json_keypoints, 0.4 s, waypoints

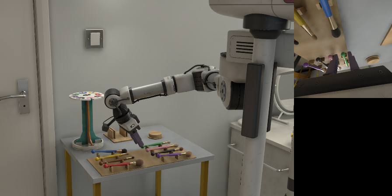R 741 -97 844, -18 -46 -87, 94 -35 0, 30. Camera -276 965 1377, 66 -72 -23, -74 -68 1
{"arm": {"points": [762.4, -41.1, 948.7, 718.0, -87.9, 844.5, 764.5, -105.4, 844.5]}}

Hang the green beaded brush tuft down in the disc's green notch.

{"arm": {"points": [758.9, -49.8, 931.9, 714.9, -96.2, 827.4, 761.4, -113.8, 827.4]}}
